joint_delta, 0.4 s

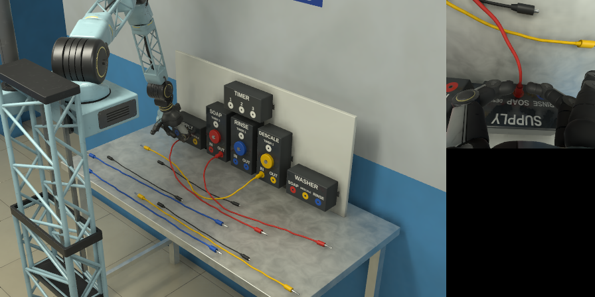R joints -36 75 -8 94 19 -7 -79, 694 318 83, 33 3 -94, -8 100 0, 20, tips 0 -23 158, 30 123 158, 0 20 160, -30 124 157. Torso joints 908. Camera -898 -1565 1382, 62 62 -48, 71 -71 0

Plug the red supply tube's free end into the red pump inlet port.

R490468504557499476508499t500500500i500502498m500500500r500500500
